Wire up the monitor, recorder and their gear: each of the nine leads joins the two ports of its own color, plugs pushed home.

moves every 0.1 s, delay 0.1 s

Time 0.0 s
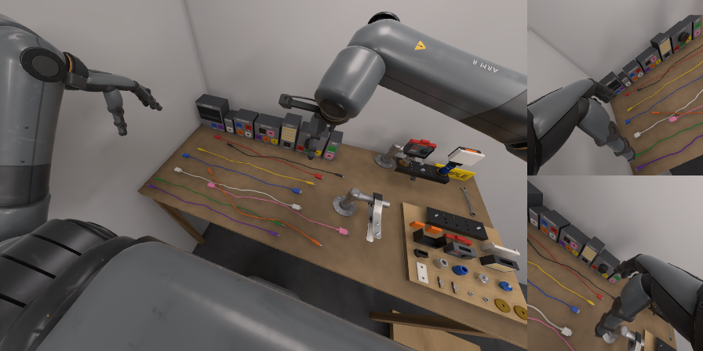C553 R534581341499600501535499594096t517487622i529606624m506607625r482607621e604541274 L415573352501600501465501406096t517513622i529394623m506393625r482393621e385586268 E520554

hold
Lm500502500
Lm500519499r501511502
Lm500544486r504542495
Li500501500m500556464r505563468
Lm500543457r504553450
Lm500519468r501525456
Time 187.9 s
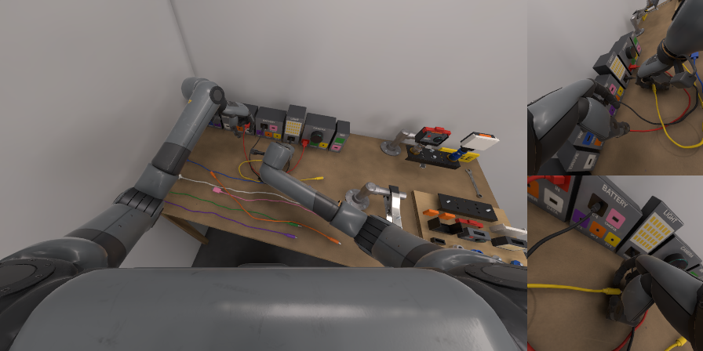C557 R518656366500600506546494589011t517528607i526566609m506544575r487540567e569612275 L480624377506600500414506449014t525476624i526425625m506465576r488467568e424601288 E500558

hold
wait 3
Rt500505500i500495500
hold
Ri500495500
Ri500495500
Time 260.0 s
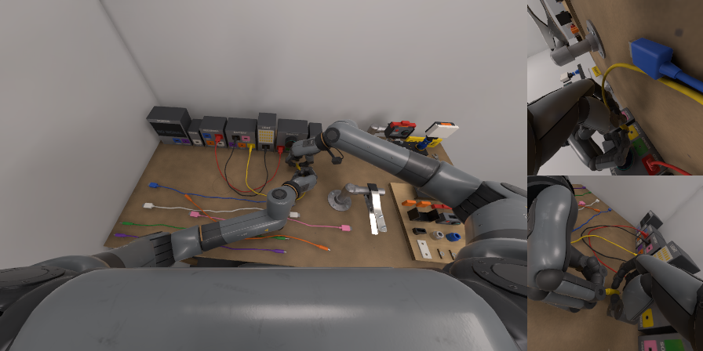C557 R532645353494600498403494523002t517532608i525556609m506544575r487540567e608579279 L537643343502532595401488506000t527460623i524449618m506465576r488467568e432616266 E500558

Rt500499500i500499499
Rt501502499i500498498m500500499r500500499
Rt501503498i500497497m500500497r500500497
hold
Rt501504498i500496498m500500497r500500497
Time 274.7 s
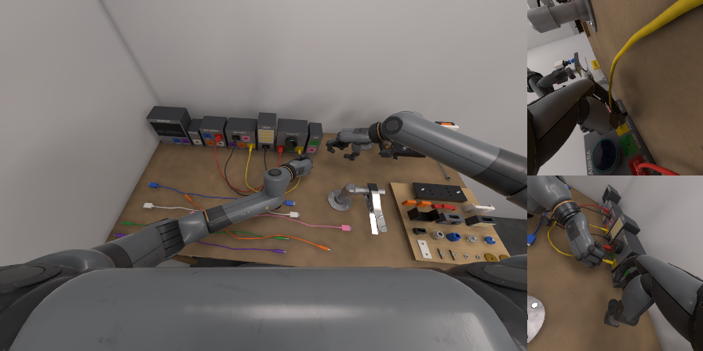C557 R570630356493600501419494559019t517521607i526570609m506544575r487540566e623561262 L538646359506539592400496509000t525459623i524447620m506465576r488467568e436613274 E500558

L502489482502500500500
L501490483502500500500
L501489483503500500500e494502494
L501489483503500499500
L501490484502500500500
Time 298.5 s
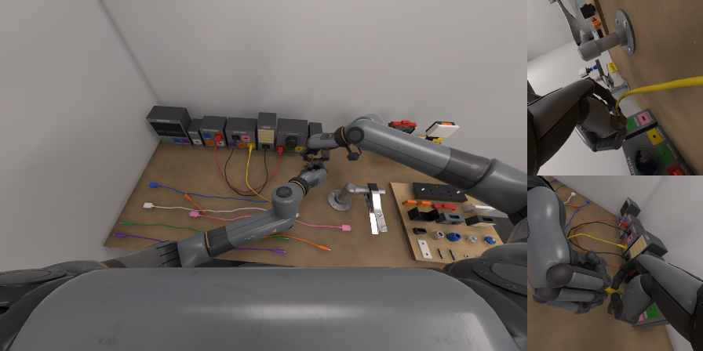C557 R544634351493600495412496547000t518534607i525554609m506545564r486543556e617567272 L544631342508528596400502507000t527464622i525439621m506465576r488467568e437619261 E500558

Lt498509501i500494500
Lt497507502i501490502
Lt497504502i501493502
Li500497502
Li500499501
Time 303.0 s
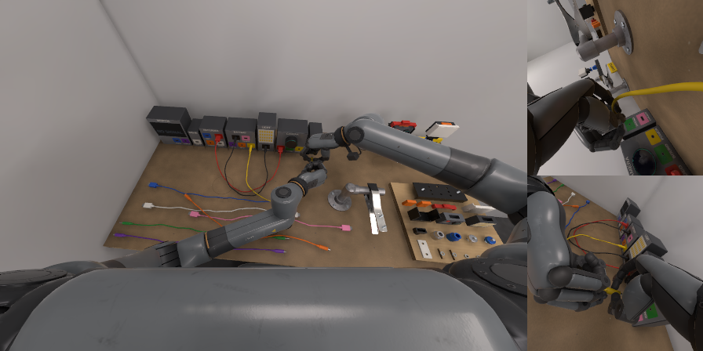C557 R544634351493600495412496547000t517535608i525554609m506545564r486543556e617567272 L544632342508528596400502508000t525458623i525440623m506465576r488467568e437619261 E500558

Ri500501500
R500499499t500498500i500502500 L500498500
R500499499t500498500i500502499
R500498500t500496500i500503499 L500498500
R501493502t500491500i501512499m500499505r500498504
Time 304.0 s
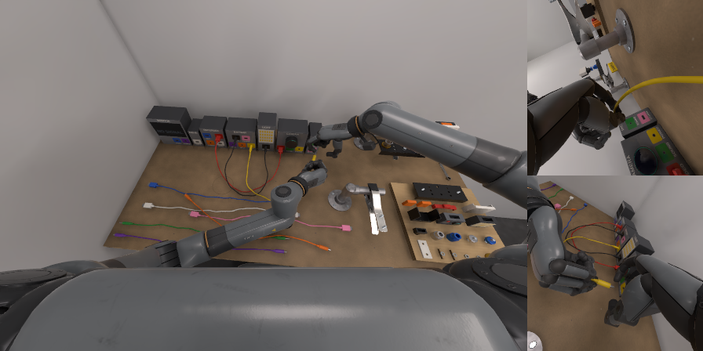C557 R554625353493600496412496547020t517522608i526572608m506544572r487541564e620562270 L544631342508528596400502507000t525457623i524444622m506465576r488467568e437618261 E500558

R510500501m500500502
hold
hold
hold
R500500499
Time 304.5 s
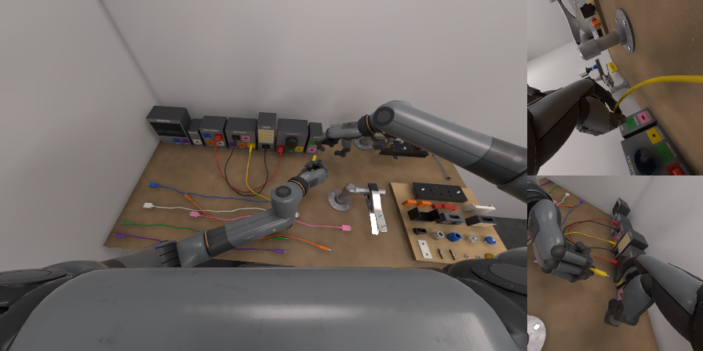C557 R559624354493600497413496550019t517522608i526571609m506544575r487540566e621559267 L544631342508528596400502507000t525459623i524445621m506465576r488467568e437618261 E500558

hold
R500500500
Lt500511501i501490503
Lt501513501
Lt501513501i501490503
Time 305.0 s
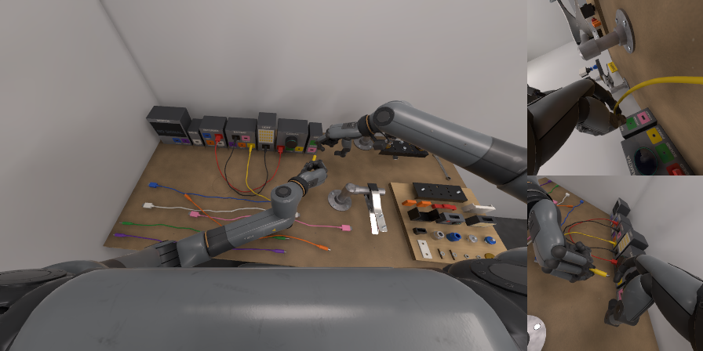C557 R559625354493600497413496550019t517522608i526571609m506544575r487540566e621559267 L544631342508528596400502507000t525463624i525440623m506465576r488467568e437619261 E500558

Lt500515501i501491502
Lt499515500i501492501
Lt499513500i501493501
Li501493500
Li501493500
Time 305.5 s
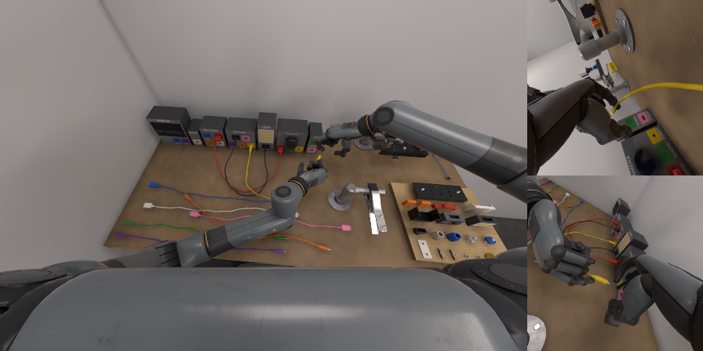C557 R559624354493600497413496550019t517522608i526571609m506544575r487540566e621559267 L544631342508528596400502507021t525484624i526427625m506465576r488467568e436618261 E500558

Li501493500
Li501493500
Li500494499
hold
hold
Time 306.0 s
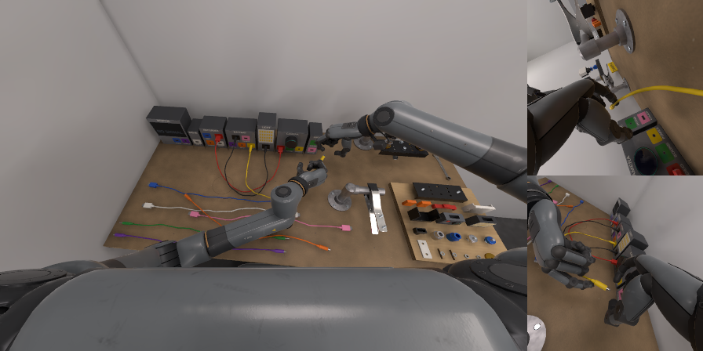C557 R559624354493600497413496549019t517522608i526571609m506544575r487540566e621559267 L544631342508528596400502507029t525487624i527417625m506465576r488467568e436618261 E500558

Li500499500
hold
L499495494
L497487486
L488480477
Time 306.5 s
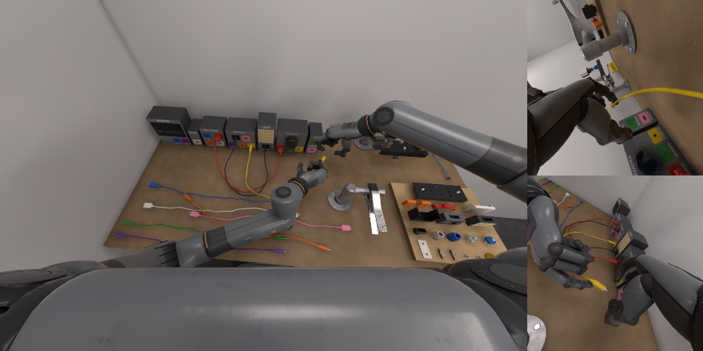C557 R559625354493600497413496550019t517522608i526571609m506544575r487540566e621559267 L543629340508528596400502507030t525487624i527415625m506465576r488467568e436619261 E500558

L477478472
L478483478
L488491488
L496497496
hold
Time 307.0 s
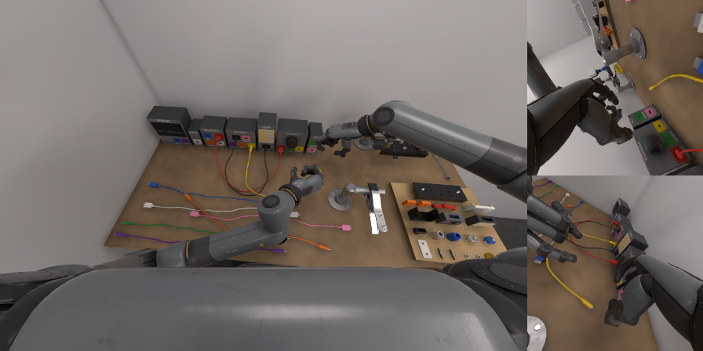C557 R559624354493600497413496550019t517522608i526571609m506544575r487540566e622560267 L535621331508528596400502507030t525487624i527415625m506465576r488467568e426618257 E500558

hold
hold
Lt501502499i500503500m500500504
Lt500489500i499507500m500498506
L500500500
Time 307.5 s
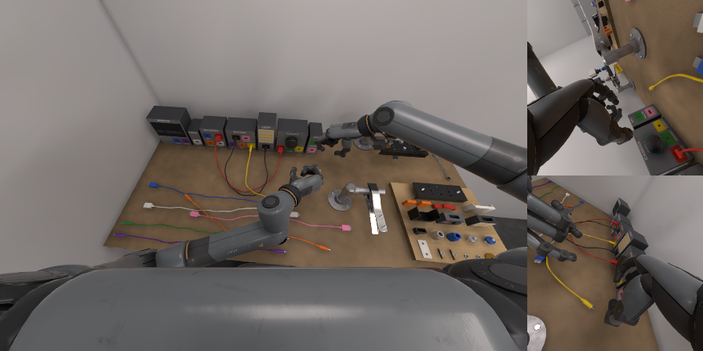C557 R559624354493600497413496549019t517522608i526571609m506544575r487540566e621560267 L535621331507528596400502507029t525487624i527417625m506465578r488467568e426618257 E500558

Li499506500m500498506
Li500506500m500498506
Li500506500m500497506
Lm500497506
hold
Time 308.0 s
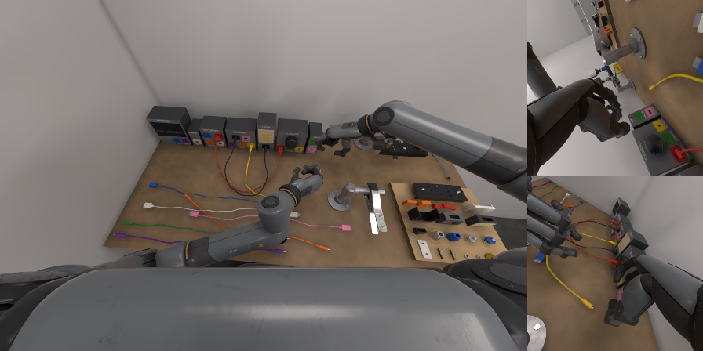C557 R559624354493600497413496549019t517522608i526571609m506544575r487540566e621559267 L535621331507528596400502507015t525476624i526427625m506461588r488467568e426618257 E500558

Lm500499503
Lm500500503
hold
Lm500500503
R500500500500501500500t501502500i500497500 Lm500500503
R500504499500504500500t500504500i499495500
R500510499500509500500t500504500 Lm500500503
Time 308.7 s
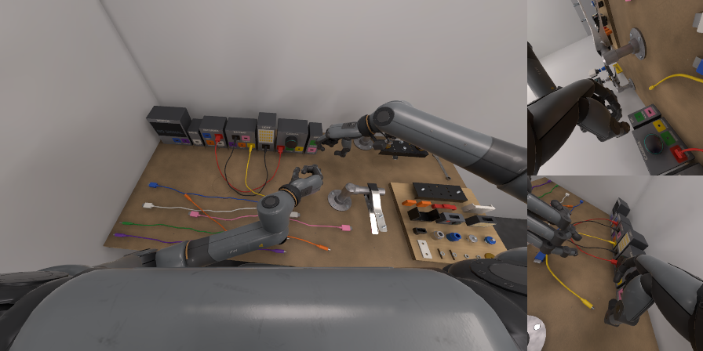C557 R559624354493600497414495550019t517522608i526570609m506544575r487540566e621559267 L535621331507528596400502507015t525475624i526428625m506460594r488467568e426618257 E500558

R499519498501518499500t500502500i500499500
R498526497502525499500t501501499i500498499 Lm500500503
R497529496502528499500t500499500i500499500 Lm500500503
R496530496502528499500t500500499i500498499
R496532496502524500500t499500500i500500501 Lm500500503
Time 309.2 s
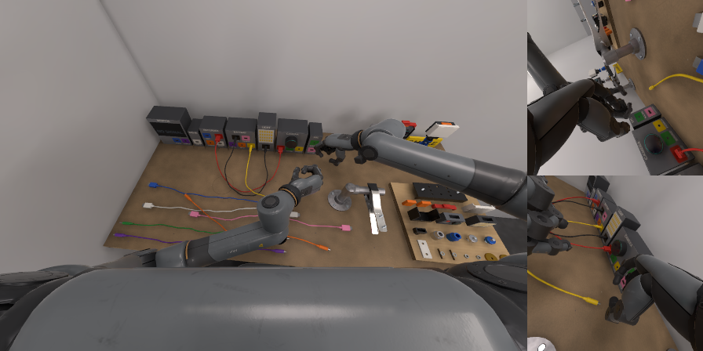C557 R559636353494600500437496577013t518526607i526566608m506544575r487540566e623562262 L535621331507528596400502507015t525475624i526428625m506460599r488467568e426618257 E500558

R498533497502520500500t500503499i500498499
R499525499502512500500t501507499i500494498m500500497r500500498 Lm500500503
R499514500501505500500t500501500i500501500m500500501r500500501 Lm500499503
Rt500499501m500500501r500500501 Lm500499503
Lm500499503
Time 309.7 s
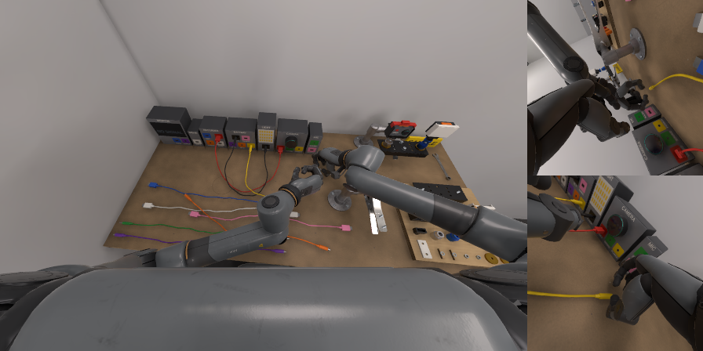C557 R558649352495600504462494592007t518530607i525562607m506544573r487540565e619579256 L535621331507528596400502507015t525475624i526428625m506460603r488467568e426618257 E500558

hold
Lm500499503
R500500500
R500504500 Lm500499503
R500509500500499499500
R500511500 Lm500499502
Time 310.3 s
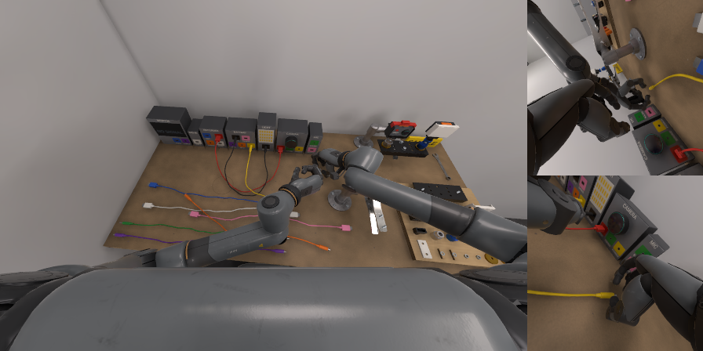C557 R558651352495600504462494592011t517527608i526566609m506544575r487540567e619579256 L535621331507528596400502507016t525475624i526428625m506458609r488467568e426618257 E500558

R501510501 Lm500499502
R500507500 Lm500499502
Lm500499502
Lm500499502
Lm500499502
R500500500
R500502500
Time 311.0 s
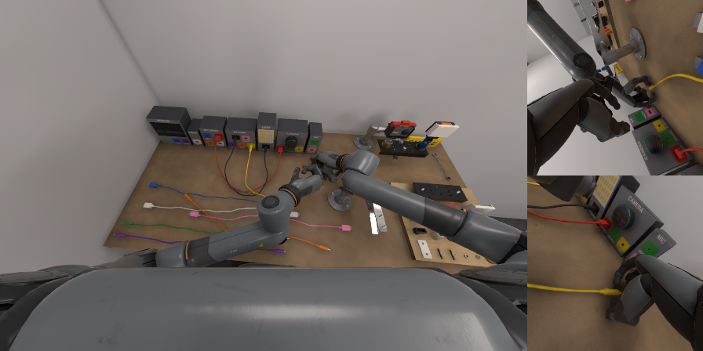C557 R558655352496600504462494592011t517527608i526566609m506544575r487540567e617582256 L535621331507528596400502507017t525475624i526428625m506456613r488467568e426618257 E500558

R500504500
R500500500
hold
hold
hold
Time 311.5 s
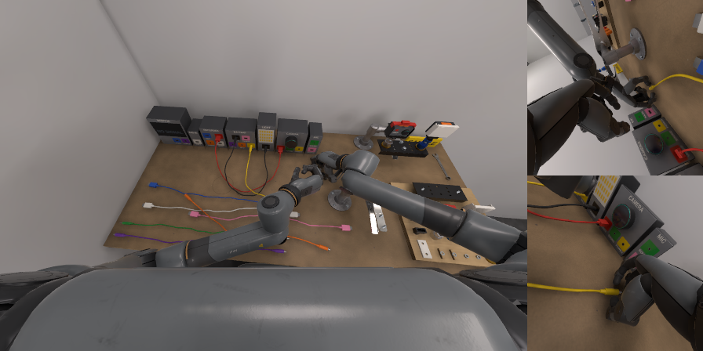C557 R558655352496600504462494592011t517527607i526566609m506544575r487540567e617582256 L535621331507528596400502507017t525475624i526428625m506456613r488467568e426618257 E500558

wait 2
Rt500501500i500499500
Rt500505500i500495500
hold
Ri500495500
Ri500495500
Ri500495500
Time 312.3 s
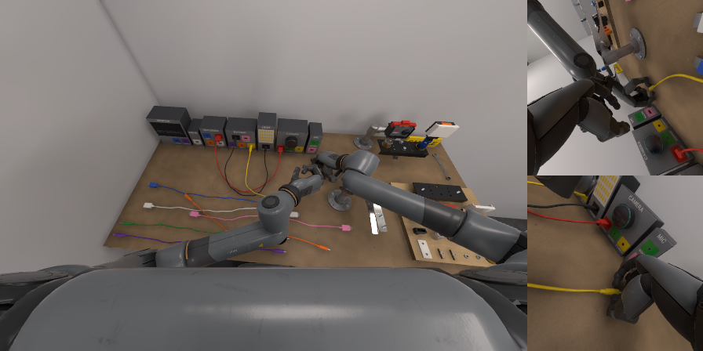C557 R558655352496600504462494592005t517532607i525561609m506544575r487540567e617582256 L535621331507528596400502507017t525475624i526428625m506456613r488467568e426618257 E500558

Rt500501500i500495500
Rt500503500i500495500
Rt500499500i500499500
Rt500501499i500499499m500500499r500500499
R500501500t501503498i500497497m500500497r500500497
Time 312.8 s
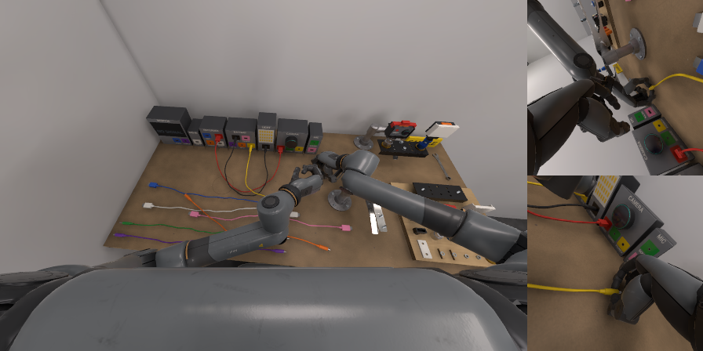C557 R558655352496600504462494592001t517533608i525556609m506544575r487540567e617582256 L535621331507528596400502507017t525475624i526428625m506456613r488467568e426618257 E500558

Ri500497498
R500501499t501504499i500496499m500500497r500500497
R500501500m500500497r500500497
R500502500m500500497r500500497
Rm500500497r500500497
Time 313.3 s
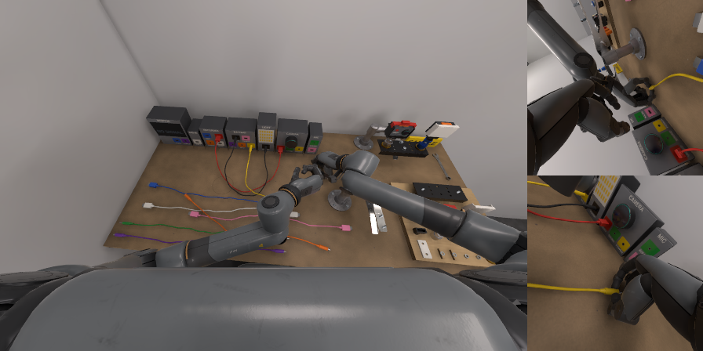C557 R558655352496600504462494592000t518533607i525555609m506544571r487540563e617582256 L535621331507528596400502507017t525475624i526428625m506456613r488467568e426618257 E500558

Rt500503499m500500497r500500497
hold
Rm500500497r500501498
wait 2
Lt495498500i500504500m500497503
hold
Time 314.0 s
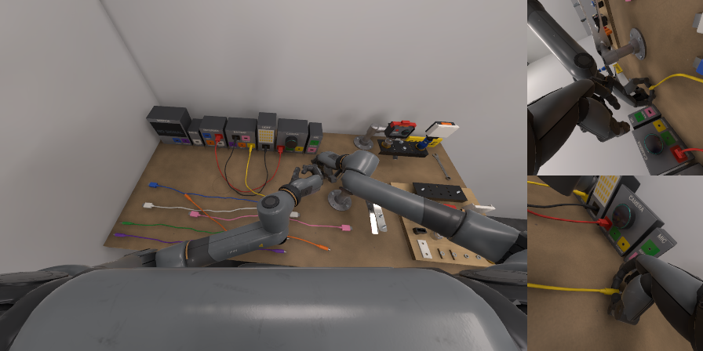C557 R558655353496600504462494592000t517533607i525555609m506544565r487541558e617582256 L535621331507528596400502507017t525475624i526428625m506456613r488467568e426618257 E500558

Lm500497503
Lm500498503
hold
Lm500498502
Lm500499501
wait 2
Re498506496
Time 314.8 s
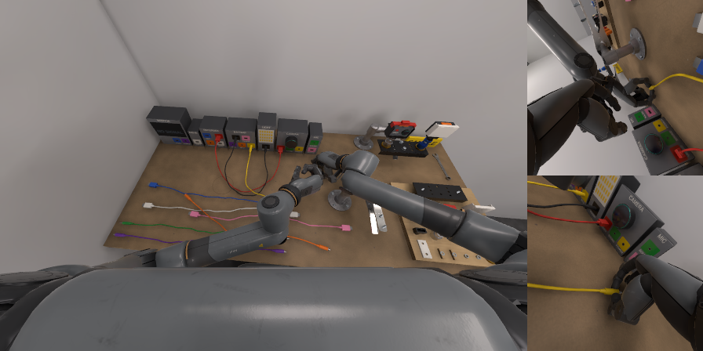C557 R558655353496600504462494592000t517533607i525555609m506544565r487541558e617582256 L535621331507528596400502507015t520474624i525432625m506451619r488467568e426618257 E500558

R500501500e494516490
Re489524486
Re486526485
R500501500501500500500e484527485
Re485523487
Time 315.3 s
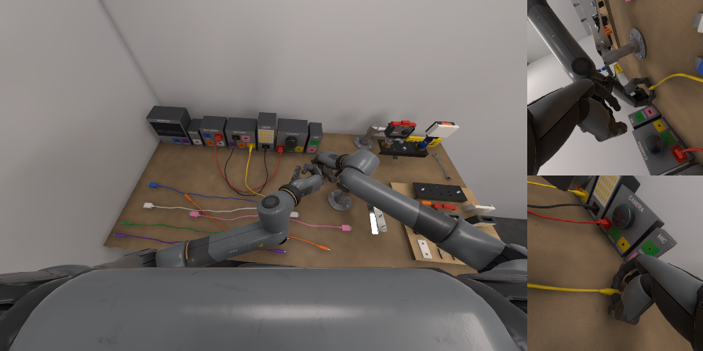C557 R558655352495600504462494592000t517533607i525555609m506544565r487541558e613591251 L535621331507528596400502507015t520474624i525432625m506451619r488467568e426618257 E500558

hold
hold
hold
R499493500499500500500 L496503503501502500500
R499482501t501506498i499494496r500501500 L494508507501504501500
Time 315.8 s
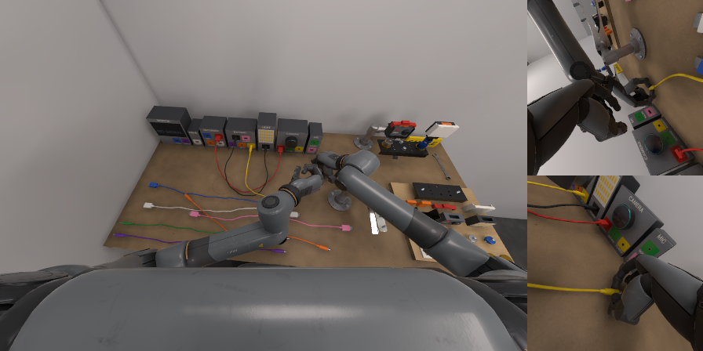C557 R558655352495600505462494592000t517533607i525555609m506544565r487541558e609596248 L535621331507528596400502507015t520474624i525432625m506451619r488467568e426618257 E500558

R496467501500498500500t502510496i499491494 L500515513503508502500
R492458500500494500500t502511495i499490493m500501499r500501499 L508521518504511503500
R484463498500489500500t502511496i499489493 L514521517503511503500
R477474497499486501500 L516516513502508502500
R482487498499489501500m500500499r500500499 L511509507502505501500
